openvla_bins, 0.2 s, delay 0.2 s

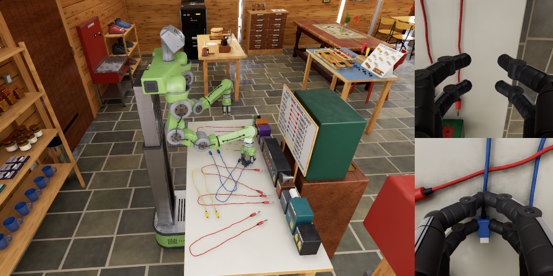R 262 170 1664, 2 82 57, -89 -24 38, 0, tips 18 -4 146, 18 5 147, -18 12 145, -18 -13 146. L 153 -197 2040, 2 82 57, -5 -57 82, 30, tips 18 23 147, 18 -23 147, -18 -23 147, -18 23 147. Base. Camera 1918, -3 -82 -57

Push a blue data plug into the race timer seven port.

128 120 122 128 128 128 0 128 128 128 128 128 128 128 128 128 128 128 128 128 128 128 128 128 128 61 128 128 128 128 128 128 128 128 128 128 128 128 128 128 128
